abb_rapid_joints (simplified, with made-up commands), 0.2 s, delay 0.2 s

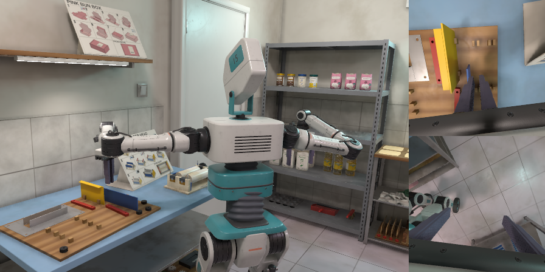R joints -58 68 84 135 99 -115 25, 220 -439 172, 0 0 -100, 0 -100 0, 128. L joints 95 97 -92 100 -90 93 -132, 333 555 108, 0 -1 -100, 71 -70 1, 13. Torso joints 379. Base. Camera -1252 620 635, 93 -32 -19, -32 -95 3
T_ROB_R: MoveAbsJ [-58.1,67.9,84.2,134.6,99.0,-115.3,25.3], v10, fine, tool0;
T_ROB_R: g_MoveTo 128.0;
T_ROB_L: MoveAbsJ [95.0,97.0,-91.9,99.8,-89.7,92.9,-132.0], v10, fine, tool0;
T_ROB_L: g_MoveTo 13.0;
Set_torso [379.0];
Set_base [0.0,0.0,0.0];

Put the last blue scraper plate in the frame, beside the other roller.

T_ROB_R: MoveAbsJ [-57.1,68.1,83.7,134.5,99.1,-115.9,25.5], v20, fine, tool0;
T_ROB_L: MoveAbsJ [99.3,98.3,-95.9,96.6,-91.0,93.8,-142.1], v100, fine, tool0;
Set_torso [377.6];
